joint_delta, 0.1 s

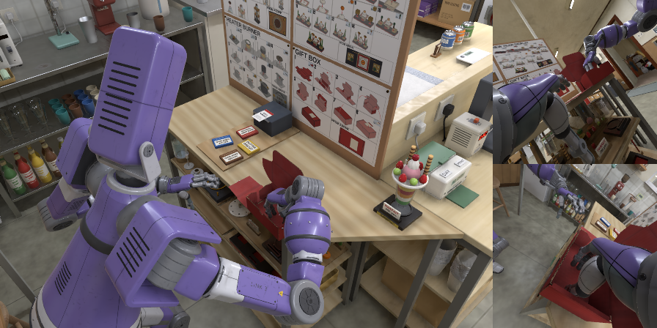R joints 70 32 -43 102 77 -83 -40, 460 -54 875, 0 -1 -100, 1 100 -1, 42, tips 15 18 125, 24 75 125, 6 75 125, -10 40 66. L joints -11 29 16 117 124 -42 -96, 352 207 832, 55 -50 -66, -49 44 -75, 96, tips 15 31 112, 21 -124 112, 4 -125 113, -13 -126 109. Torso joints 414. Base. Camera -54 -660 1800, 42 62 -66, 80 -60 -6

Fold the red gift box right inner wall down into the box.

R486500496490492515483501t500500500m500499500r500500500 L501502499498499500501500t500500500m500500501r500500500 B500500500
